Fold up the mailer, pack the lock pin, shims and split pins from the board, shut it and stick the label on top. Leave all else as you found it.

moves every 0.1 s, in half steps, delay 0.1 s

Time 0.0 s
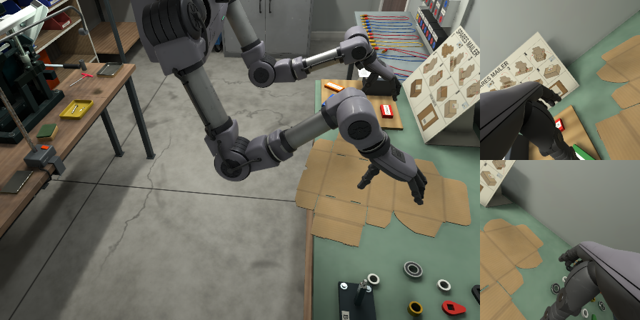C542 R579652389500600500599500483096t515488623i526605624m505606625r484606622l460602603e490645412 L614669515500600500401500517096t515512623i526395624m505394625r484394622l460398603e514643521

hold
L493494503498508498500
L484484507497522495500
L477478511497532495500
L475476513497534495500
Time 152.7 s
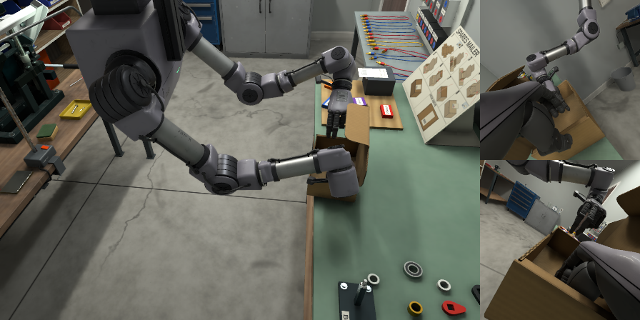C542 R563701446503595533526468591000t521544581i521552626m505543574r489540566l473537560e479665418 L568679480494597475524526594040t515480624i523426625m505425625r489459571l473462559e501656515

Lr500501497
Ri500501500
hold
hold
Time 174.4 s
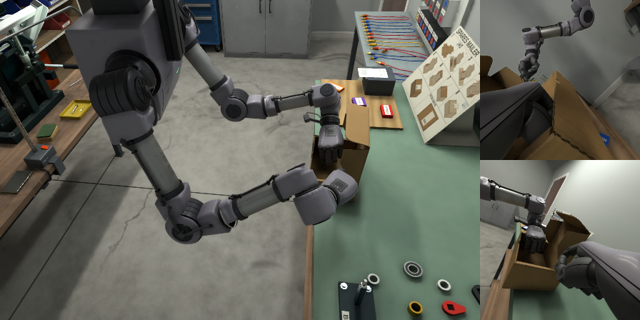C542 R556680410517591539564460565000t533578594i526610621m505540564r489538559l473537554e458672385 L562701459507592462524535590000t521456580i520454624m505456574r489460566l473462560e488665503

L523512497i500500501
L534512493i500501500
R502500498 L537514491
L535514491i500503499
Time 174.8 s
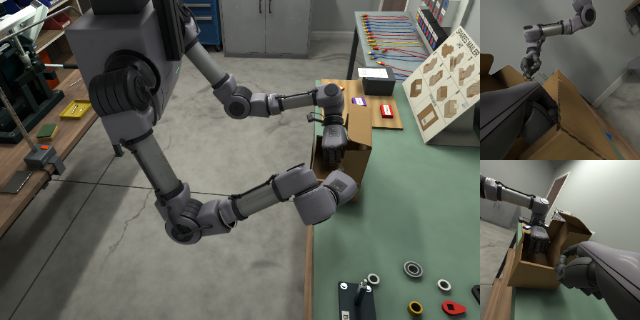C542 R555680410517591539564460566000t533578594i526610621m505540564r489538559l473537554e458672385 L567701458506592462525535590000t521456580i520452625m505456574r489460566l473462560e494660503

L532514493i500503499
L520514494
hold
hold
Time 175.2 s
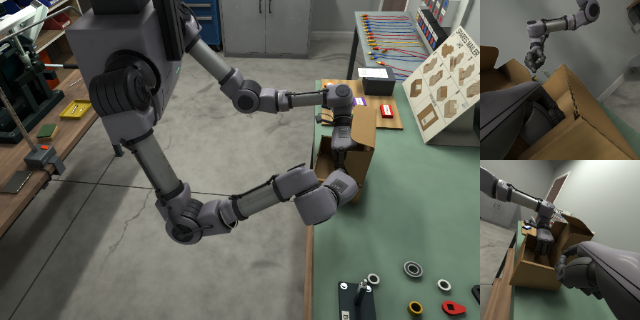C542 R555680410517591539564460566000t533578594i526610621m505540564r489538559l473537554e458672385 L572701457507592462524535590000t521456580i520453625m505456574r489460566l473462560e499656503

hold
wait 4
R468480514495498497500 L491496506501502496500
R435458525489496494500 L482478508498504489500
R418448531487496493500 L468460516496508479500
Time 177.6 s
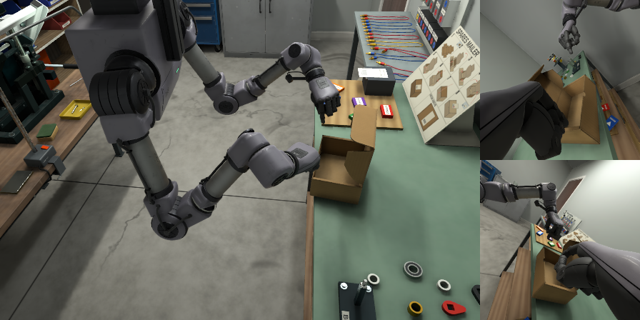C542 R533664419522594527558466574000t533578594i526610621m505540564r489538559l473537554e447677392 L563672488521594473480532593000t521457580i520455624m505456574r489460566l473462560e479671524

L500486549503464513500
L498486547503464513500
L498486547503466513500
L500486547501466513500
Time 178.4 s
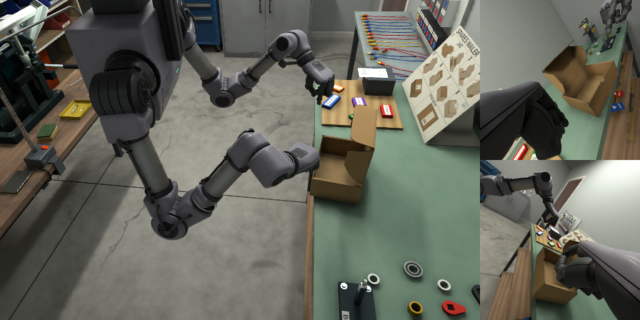C542 R533664419522594527558466574000t533578594i526610621m505540564r489538559l473537554e447677392 L562666507514598484435521573000t521457580i520455624m505456574r489460566l473462560e476671536

L500500498500500500500
hold
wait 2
R502500500
hold
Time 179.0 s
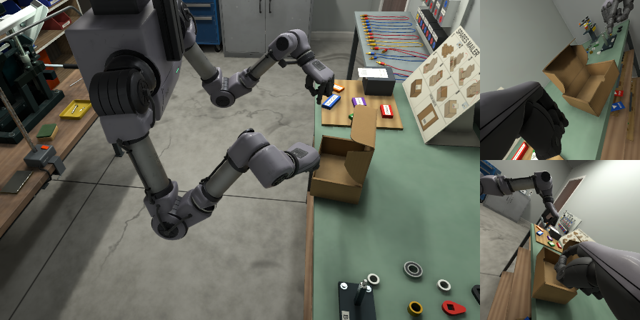C542 R533664419522594527558466574000t533578594i526610621m505540564r489538559l473537554e447677392 L562666507514598485435521573000t521457580i520455624m505456574r489460566l473462560e476671536

hold
hold
Lt500499502i500495502m500500501
Lt499501516i501486504m500499511
Lt497517538i503466506m500490532
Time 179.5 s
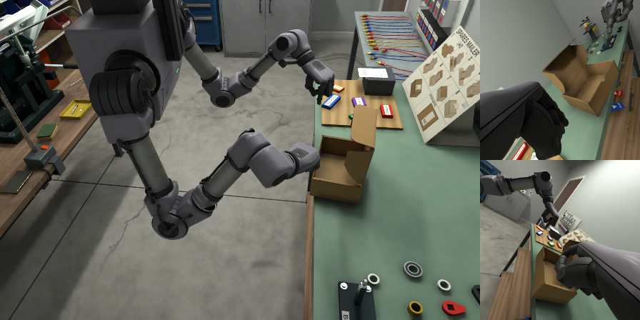C542 R533664419522594527558466574000t533578594i526610621m505540564r489538559l473537554e447677392 L562666507514598485435521573000t521456582i520453625m505456575r489460566l473462560e476671536

Lt495546540i505451501m500461546
Lt496550524i504454497m500441536
Lt498537504m500457516
Lt499516497i501487496m500476501
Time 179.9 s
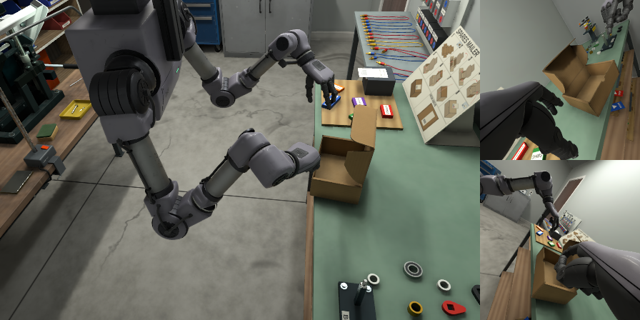C542 R533664419522594527558466574000t533578594i526610621m505540564r489538559l473537554e447677392 L562666507514598485435521573081t516502626i525402627m505409626r489460566l473462560e476671536

Lm500490499
Lt500503499
hold
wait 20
R500496502 L500496500
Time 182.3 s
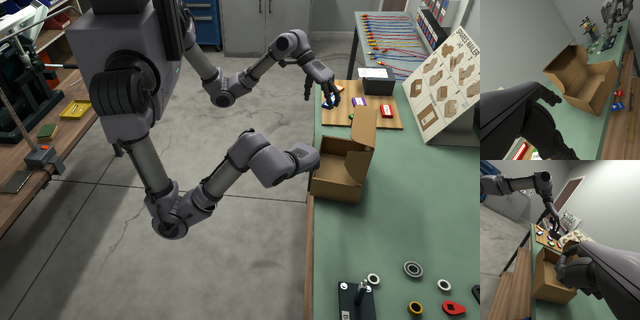C542 R533664419522594527558466574000t533578594i526610621m505540564r489538559l473537554e447677392 L562666507514598485435521573096t515512623i526399626m505394625r489460566l473462560e476671536

R500486502e500488500 L500486500e500486502
R500472500e498472498 L500472500e500472502
R500460498e499458496 L500460500e500460500
R500450500e505454497 L500450500e504454501
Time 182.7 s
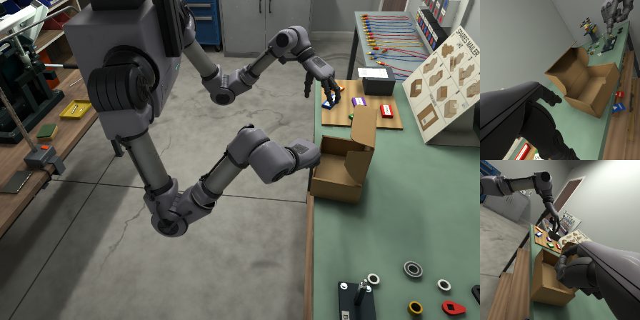C542 R533660419522594527558465574000t533578594i526610621m505540564r489538559l473537554e447674392 L562662507514598485435521573096t515512623i526399626m505394625r489460566l473462560e476668536

R500446500e507454497 L500446500e506452501
R500452500e502456498 L502452500e504456501
R500456500e500456498 L500456500e500456500
R500460500e498456500 L500458500e498458500
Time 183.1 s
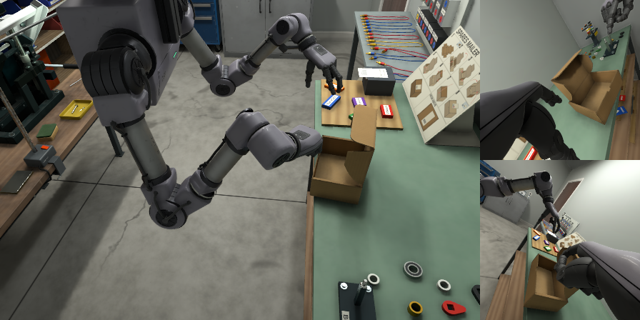C542 R533650419522594527558466574000t533578594i526610621m505540564r489538559l473537554e448665392 L562652507514598485435521573096t515512623i526399626m505394625r489460566l473462560e477659536

R500456500e500456500 L500454500e500456500
R500456500e500456500 L500456500e500456500
R500456500e500456500 L500456500e500456500
R500458500e500456500 L500460500e498456500
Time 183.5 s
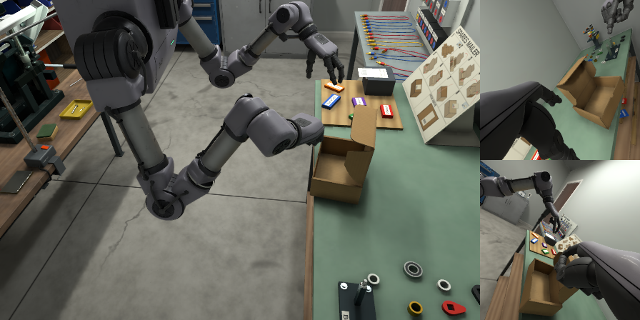C542 R533639419522594527558466574000t533578594i526610621m505540564r489538559l473537554e448653392 L562642507514598485435521573096t515512623i526398626m505394625r489460566l473462560e477648536

R500458500e500456500 L500458500e498458500
R500460500e498458500 L500460500e498458500
R500468500e493460503 L500468500e494460499
R500482500e493472503 L500484500e492474498
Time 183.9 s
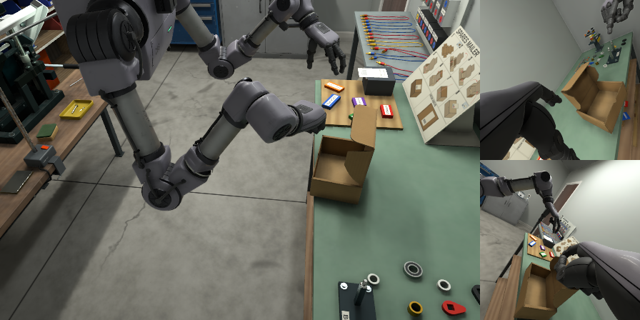C542 R533631419522594527558466574000t533578594i526610621m505540564r489538559l473537554e448645392 L562634507514598485435521573096t515512623i526398626m505394625r489460566l473462560e476639536

hold
hold
L500498500
hold
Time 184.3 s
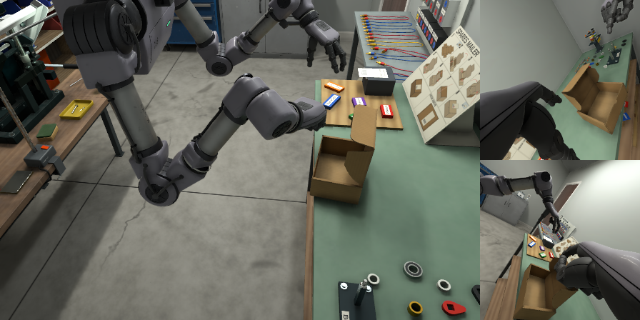C542 R533631419522594527558466574000t533578594i526610621m505540564r489538559l473537554e447643392 L562633507514598485435521573096t515512623i526398626m505394625r489460566l473462560e476638536

hold
R500500500 B500500498
B499499488
B497498471
B494498453
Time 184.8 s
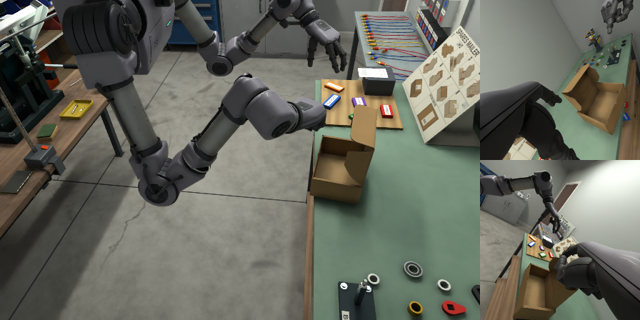C542 R532631418522594527559466573000t533578594i526610621m505540564r489538559l473537554e446643392 L562633505514598485436521574096t515512623i526398626m505394625r489460566l473462560e476638535

B492497440
B492497433
B492497433
B493497437
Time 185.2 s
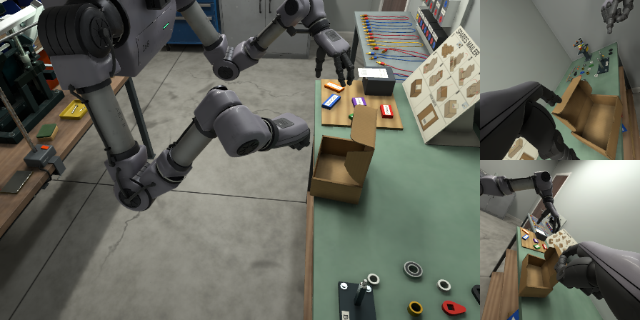C542 R520631401526594523570466563000t533578594i526610621m505540564r489538559l473537554e431643389 L564633482511598483448521583096t515512623i526398626m505394625r489460566l473462560e484638526

B494497447
B496498464
B498499482
hold
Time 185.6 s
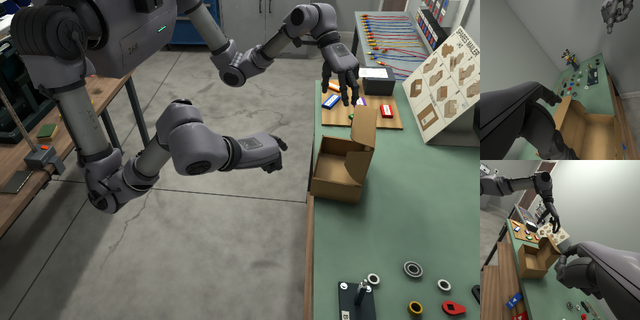C542 R507631386529594519579465551000t533578594i526610621m505540564r489538559l473537554e417643388 L562633460508598481461521590096t515512623i526398626m505394625r489460566l473462560e490638515

hold
hold
hold
hold
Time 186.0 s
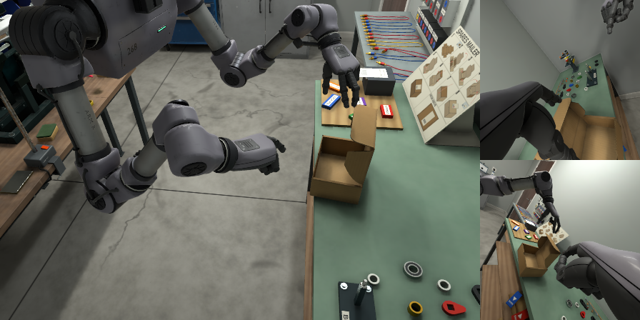C542 R506631386529594518579466551000t533578594i526610621m505540564r489538559l473537554e417643388 L562633459508598481462521590096t515512623i526398626m505394625r489460566l473462560e490638515

L510518539502494500500t500491502i500501500m500503500
L518536578503488503500t500488502i500505500m500507500
L523548603505486505500t500486501i499507499m500510500
L522548599505486505500t500488500i500505498m500511500
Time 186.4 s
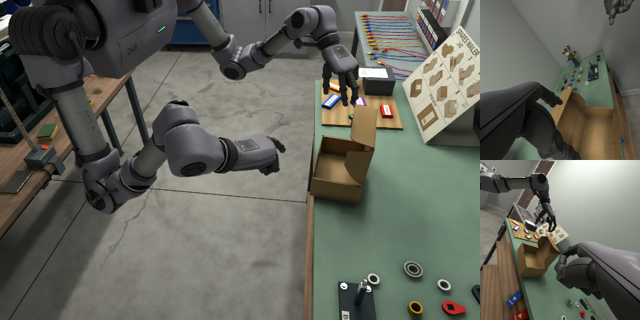C542 R506631386529594518579465551000t533578594i526610621m505540564r489538559l473537554e417643388 L565638469508598483457519588086t515503625i525404627m505399625r489460566l473462560e490636526

L523550595503486503500t500490500m500510500
L523550595503486503500t500496500i500504499m500510500
L523550595505486503500t500496500i499506500m500505500
L523550593505486503500i499506500m500505500
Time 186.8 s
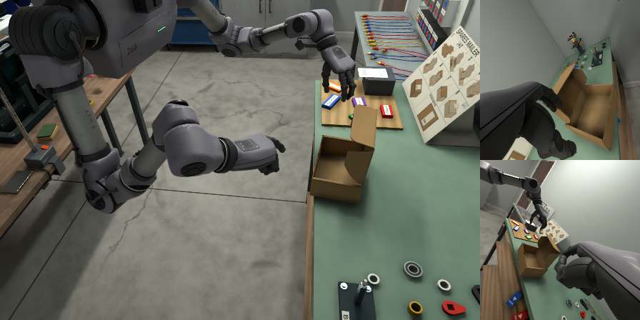C542 R506631386529594519579465551000t533578594i526610621m505540564r489538559l473537554e417643388 L569648490506599487448515584066t516492625i524410625m505412625r489460566l473462560e487628551

L522552591505486503500t499500500i500501500m500501500
L521552592505486503500t500493500i500504501m500504500r500500499l500500499
L523552595505486503500t499500500i500502500m500501500r500501500l500500499
L523552595505486503500t500497500i500503500m500502500r500500499
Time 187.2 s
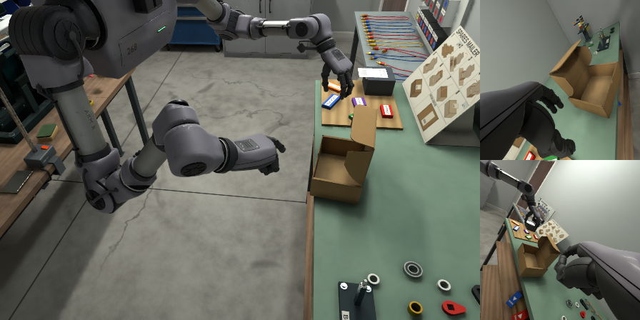C542 R506631386529594518579466551000t533578594i526610621m505540564r489538559l473537554e417643388 L574659509505599491439510579057t515488625i524415626m505416625r489460566l473462559e484618565

L523552591505486503500t500502500r500500501l500500501
L522552591505486503500l500500501
L521550592505486503500
L523552595505486503500
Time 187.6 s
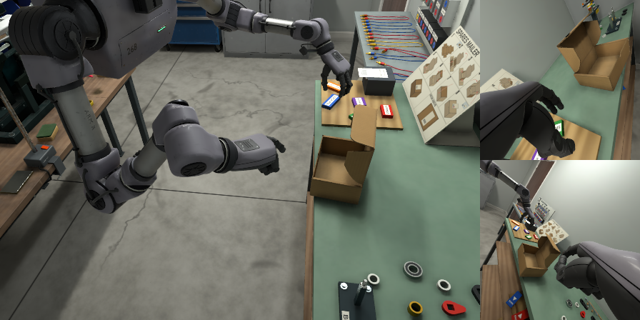C542 R506631386529594518579466551000t533578594i526610621m505540564r489538559l473537554e417643388 L578669528503600495432506573057t515489625i524417625m505417625r489460567l473462560e484613571

L523552595505486503500r500500499
L523550593505486503500
L521546584506488501500
L517540571506490501500
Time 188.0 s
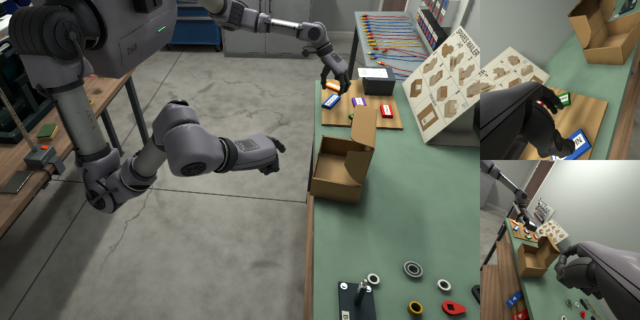C542 R506631386529594518579466551000t533578594i526610621m505540564r489538559l473537554e417643388 L583681550501600499424501565057t515489625i524417625m505417625r489460566l473462560e488612569

L509524543
L503508515502498500500
hold
hold
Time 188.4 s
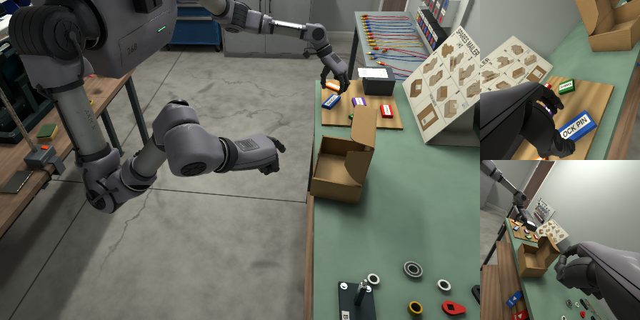C542 R506631386529594518579466551000t533578594i526610621m505540564r489538559l473537554e417643388 L584684556500600500423500563057t515489625i524417625m505417625r489460566l473462560e490613568

hold
hold
L500498500
L502498502
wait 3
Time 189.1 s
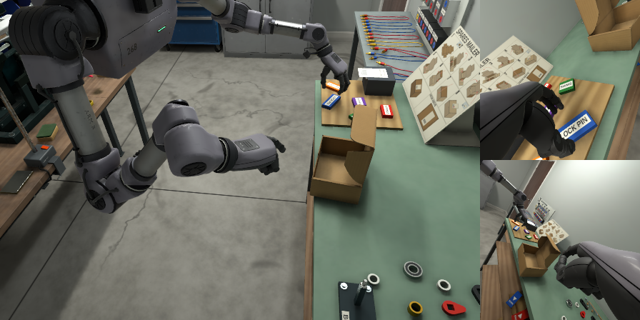C542 R506631386529594518579466551000t533578594i526610621m505540564r489538559l473537554e417643388 L585684556500600500423500563057t515489625i524417625m505417625r489460566l473462560e490613568

L504530493500498500500
L505558487500496500500
L503568484
L501552494
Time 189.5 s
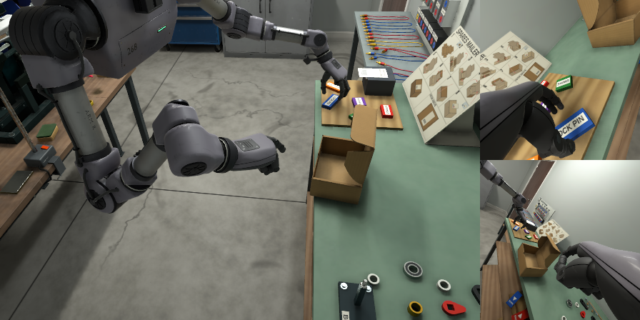C542 R506631386529594518579466551000t533578594i526610621m505540564r489538559l473537554e417643388 L585692554500600500422500562057t515489625i524417625m505417625r489460566l473462560e491616563

L500530500
hold
hold
hold
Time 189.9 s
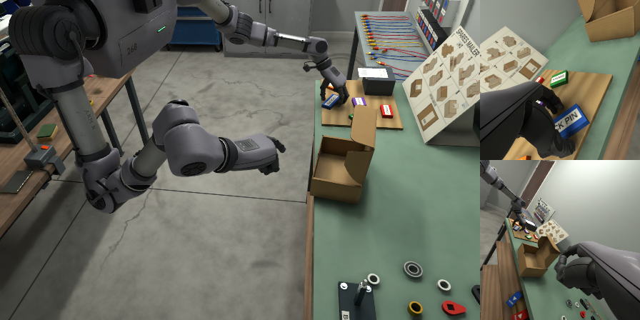C542 R506631386529594518579466551000t533578594i526610621m505540564r489538559l473537554e417643388 L585697554500600500422500562057t515489625i524417625m505417625r489460566l473462560e493619558

Lt500499500i500502500m500502500
Lt500496500i500505500m500505500
Lm500505500
Lt500496500i500505500m500505500
Lt500496500i500505500m500505500
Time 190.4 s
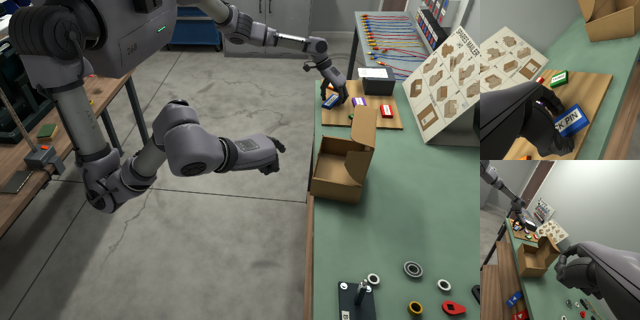C542 R506631386529594518579466551000t533578594i526610621m505540564r489538559l473537554e417643388 L585697554500600500422500562049t515486625i523422625m505422625r489460566l473462560e493619558

Lt500496500i500505500m500505500
Lt500496500i500505500m500505500
Lt500496500i500505500m500505500
Lt500495500i500505500m500505500
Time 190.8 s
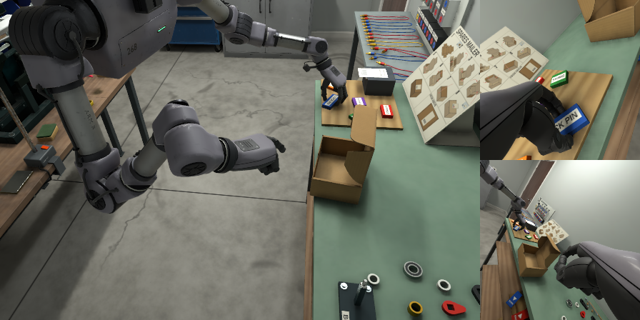C542 R506631386529594518579466551000t533578594i526610621m505540564r489538559l473537554e417643388 L585697554500600500422500562038t515481625i523428625m505428625r489460566l473462560e493619558

Lt500500499i500505500m500505500
Lt500496499i500501499m500501499
Lt501490498i500503499m500502499r500500498l500500498
Lt501484497i500504499m500504498r500500497
Li500506499r500500497l500500497
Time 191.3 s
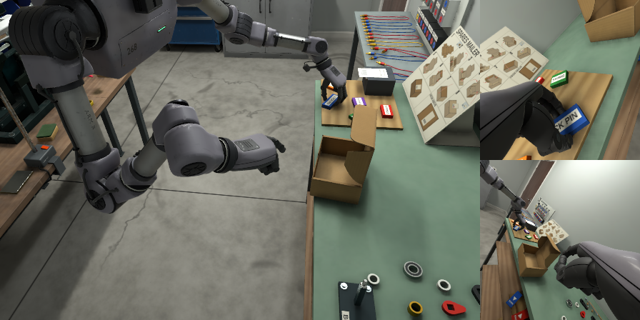C542 R506631386529594518579466551000t533578594i526610621m505540564r489538559l473537554e417643388 L585697554500600500421500562035t515480624i523430625m505430625r489460565l473462559e493619558

Li499507499m500506498r500500497
L500502500t501488498m500507498r500500497l500500498
Lr500500497l500500498
Lr500499497l500500498
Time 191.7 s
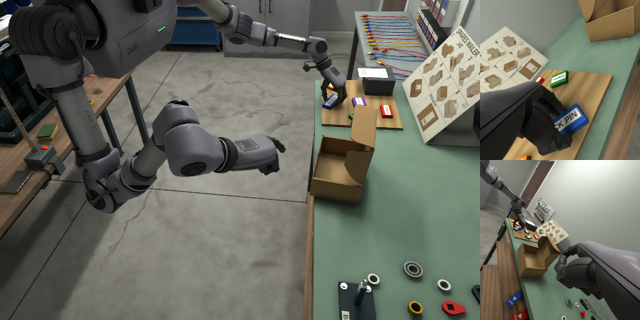C542 R506631386529594518579466551000t533578594i526610621m505540564r489538559l473537554e417643388 L585697554500600500421500562034t515479624i523430625m505430625r489460561l473462556e493619558

L500502500
Lm500506498r500499498l500499498
L500504500
Lt501486497r500499498l500499498
hold
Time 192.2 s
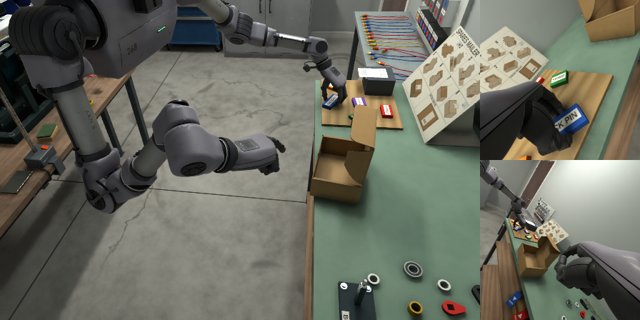C542 R506631386529594518579466551000t533578594i526610621m505540564r489538559l473537554e417643388 L585697554500600500421500562033t515479624i522431625m505431625r488458556l473461552e494619558

hold
L500504500t501487498r500499499l500499499
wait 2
L498488500
L498472500
L500460502
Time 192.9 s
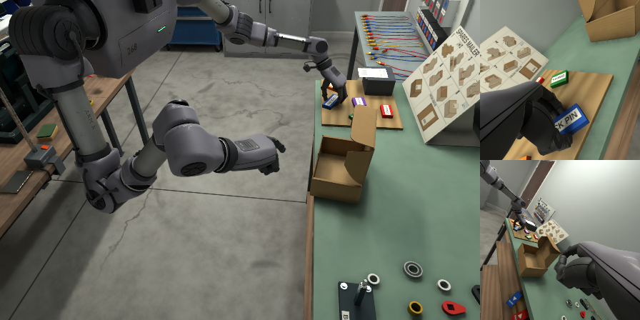C542 R506631386529594518579466551000t533578594i526610621m505540564r489538559l473537554e417643388 L585696554500600500422500562034t515479624i522431625m505431625r488457555l472460551e493619558

L502458500
L500474500
hold
L500500500
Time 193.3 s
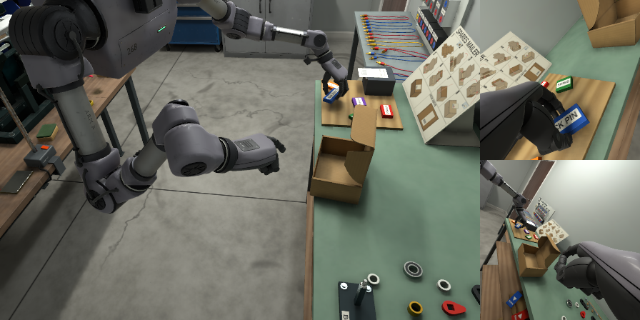C542 R506631386529594518579466551000t533578594i526610621m505540564r489538559l473537554e417643388 L585689554500600500421500562033t515479624i522431626m505431625r488457555l472460551e491617563

hold
L499498494
L491494457500504500500
L481492418500510500500
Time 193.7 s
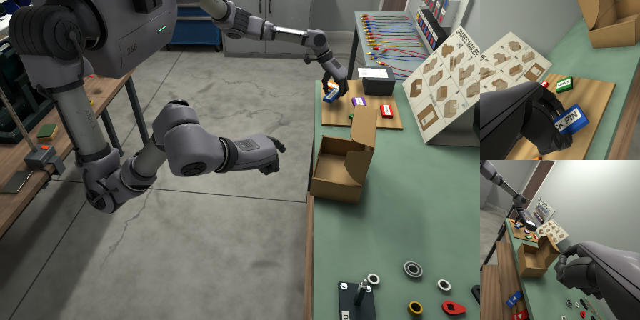C542 R506631386529594518579466551000t533578594i526610621m505540564r489538559l473537554e417643388 L585689553500600500421500562033t515479624i522431626m505431625r488457555l472460551e491617563

L474490394498512500500
L470488391498512498500
L469484395500512498500
L467482397500514498500
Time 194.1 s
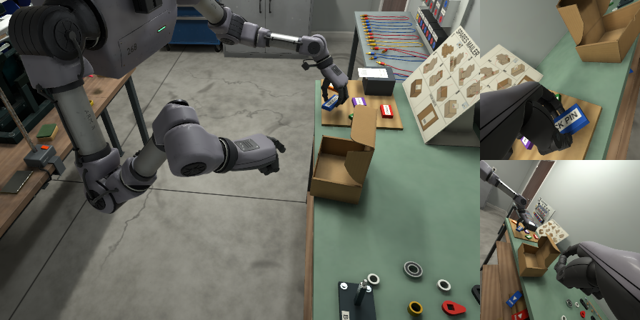C542 R506631386529594518579466551000t533578594i526610621m505540564r489538559l473537554e417643388 L581687535501600500426501567033t515479624i522431626m505431625r488457555l472460551e485622561

L465480396498514498500
L464480400498512500500
L464480400500512500500
L466478399500512500500
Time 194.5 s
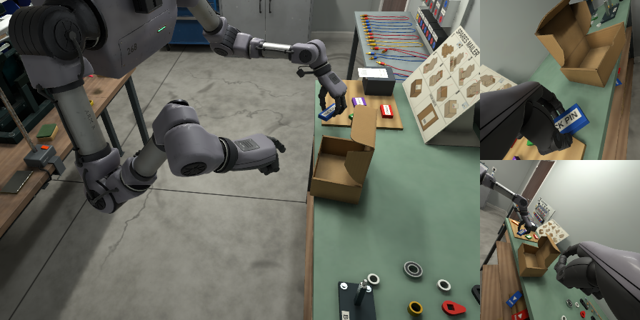C542 R506631386529594518579466551000t533578594i526610621m505540564r489538559l473537554e417643388 L573682511502600500433502575033t515479624i522431626m505431625r488457555l472460551e479632551

L469476397500512500500
L471476398500512500500
L474478394500512500500
L477482395500512500500
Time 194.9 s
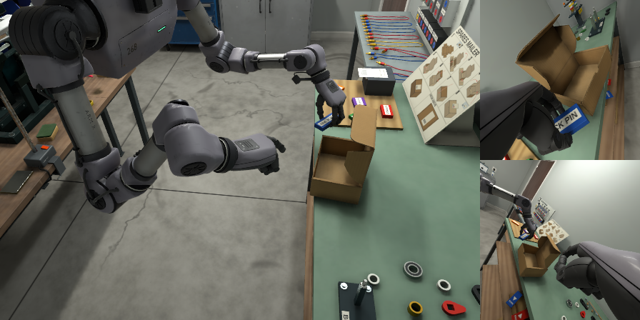C542 R506631386529594518579466551000t533578594i526610621m505540564r489538559l473537554e417643388 L567678492503600500439502579033t515479624i522431626m505431625r488457555l472460551e476638538

L484486392500514502500
L492494392500514502500
L505506393500514502500
L514518397500512502500
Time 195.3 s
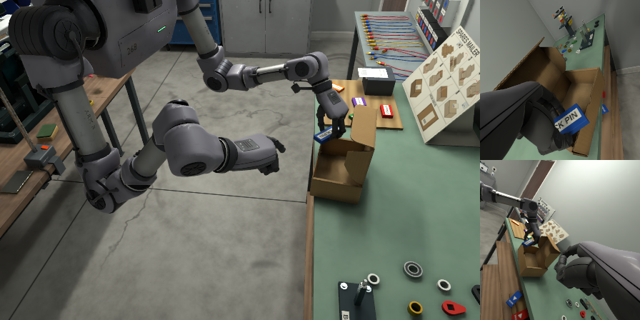C542 R506631386529594518579466551000t533578594i526610621m505540564r489538559l473537554e417643388 L563676470502600500447501585033t515479624i522431626m505431625r488457555l472460551e476643514

L524530409501512504500
L525540430502510502500
L519554461500506500500
L507564487
